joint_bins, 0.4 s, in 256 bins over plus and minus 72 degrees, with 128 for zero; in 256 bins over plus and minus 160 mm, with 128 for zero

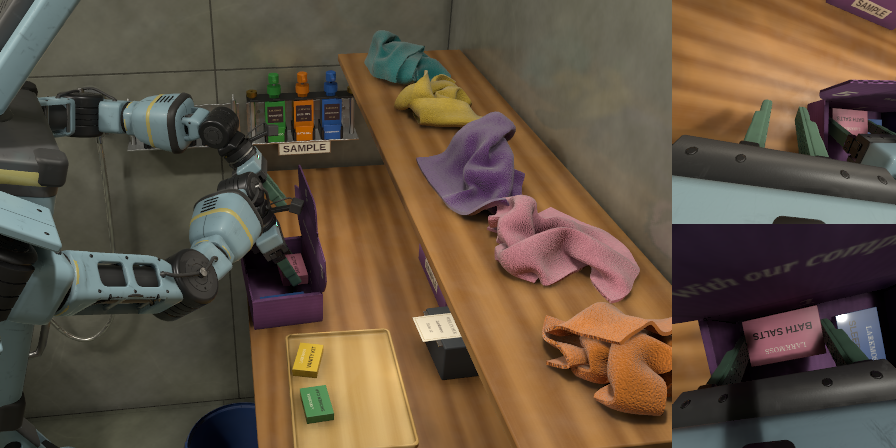R joints 72 -16 -58 52 12 -86 68, 587 82 41, 44 -11 -89, -24 -97 0, 84. L joints 82 47 -70 90 67 -53 23, 628 234 115, 51 -32 -80, -36 -92 14, 30. Torso joints 469. Base. Camera 76 -1160 937, 38 77 -51, 90 -44 1

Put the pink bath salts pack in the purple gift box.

126 128 127 124 127 134 128 229 128 128 128 128 128 128 128 70 128 128 128 128
